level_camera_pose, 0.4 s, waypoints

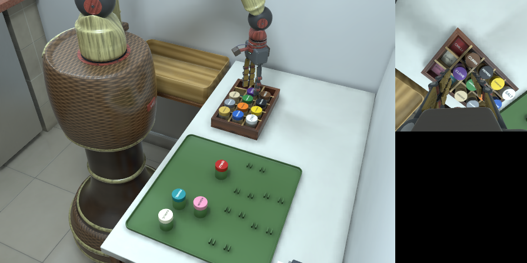R 214 871 1245, 0 100 0, 35 0 -94, 55. Camera 1702, 0 66 75, 100 0 0
R554718561500600500535500406055

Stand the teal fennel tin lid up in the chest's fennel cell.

R536714528500600500535500406055
